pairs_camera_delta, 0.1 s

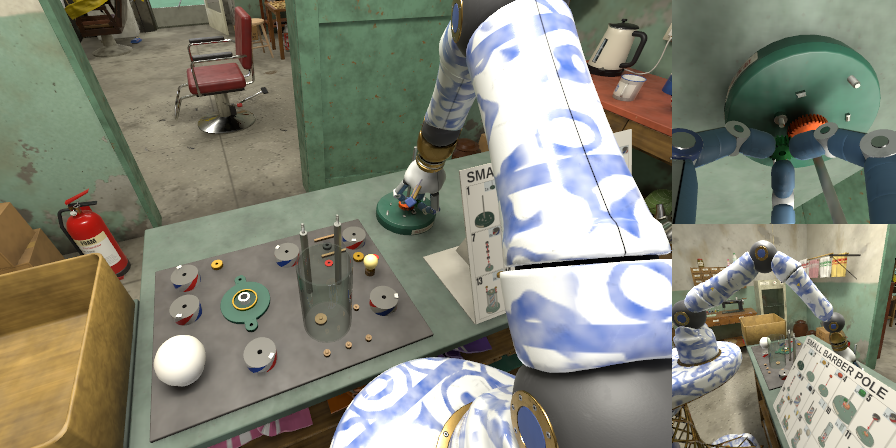R 202 -52 847, 1 52 85, -51 -73 46, 14, tips 0 -16 132, 11 7 132, -14 7 132. Base. Camera 589, -1 -75 -66

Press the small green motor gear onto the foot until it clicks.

position x=-1 y=+0 z=+0 rotation rx=+0.1 ry=+0.0 rz=+0.0 grip=-14 thumb thumb_x=+0 thumb_y=+3 thumb_z=-2 index index_x=-6 index_y=-3 index_z=-4 middle middle_x=+8 middle_y=-5 middle_z=-6 | base forward=+0 left=+0 turn_left=+0.0
